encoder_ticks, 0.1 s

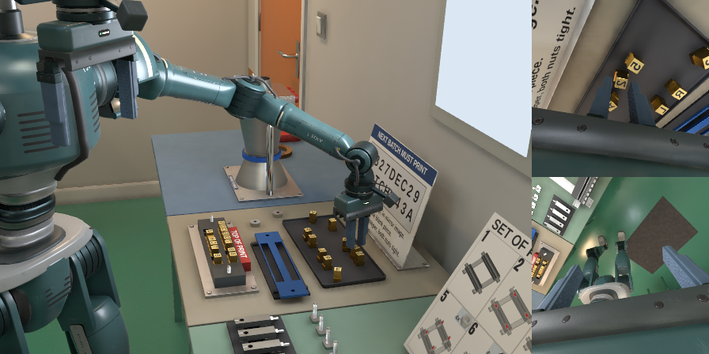R joints 151 41 -119 102 -45 97 -128, 370 -192 520, 0 0 -100, 0 -100 0, 110. L joints 52 60 -70 59 -99 70 -31, 469 519 49, 0 0 -100, -48 -87 0, 23. Torso joints 491. Base. Camera 887 -752 749, -42 82 -38, 89 46 0
3767,2510,696,3208,1539,3152,596,110,2641,2727,1256,2718,919,2841,1690,23,491,0,0,2048

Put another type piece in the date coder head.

3767,2510,696,3208,1539,3152,596,110,2638,2722,1256,2711,918,2836,1688,23,491,0,0,2048
